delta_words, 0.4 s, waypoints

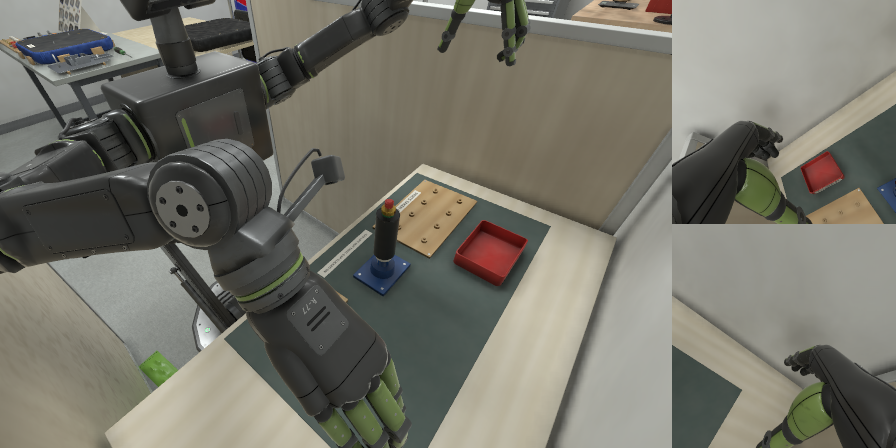R -1 335 131, 0 100 0, 77 0 -64, 96, tips 15 -12 123, 21 106 124, 4 106 125, -13 107 122, -28 104 102. L 229 168 596, 0 100 0, -77 0 64, 93, tips 15 12 123, 19 -106 124, 4 -86 123, -13 -92 122, -28 -99 105. Base. Camera 645, -2 68 73, 100 3 0

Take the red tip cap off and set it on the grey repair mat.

R right 0 tipaway 0 L right 0 tipaway 0 close 21i496500500m502542455r502552445l507560458
